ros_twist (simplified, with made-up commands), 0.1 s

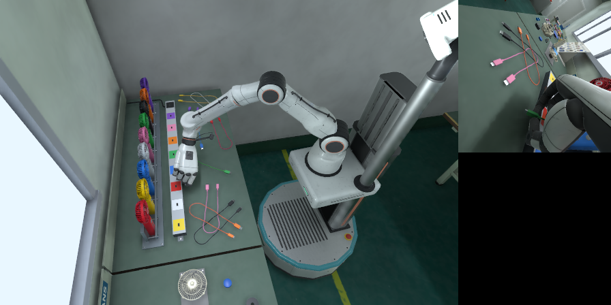R 712 -119 22, 37 2 -93, 6 100 5, 0, tips 24 54 154, 26 78 156, 9 64 89, -14 60 80, -31 60 72. Base. Camera 675 661 1137, -15 -62 -77, -97 24 -1

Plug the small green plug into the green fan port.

twist: {linear: {x: -0.050, y: -0.017, z: 0.074}, angular: {x: -0.03, y: 0.25, z: -0.09}}
gripper: {position: 0.000}
thumb: {thumb_x: 0.000, thumb_y: 0.000, thumb_z: 0.000}
index: {index_x: 0.000, index_y: 0.000, index_z: 0.000}
middle: {middle_x: 0.000, middle_y: 0.000, middle_z: 0.000}
ring: {ring_x: 0.000, ring_y: 0.000, ring_z: 0.000}
little: {little_x: 0.000, little_y: 0.000, little_z: 0.000}
cmd_vel: {linear: {x: 0.000, y: 0.000}, angular: {z: 0.00}}
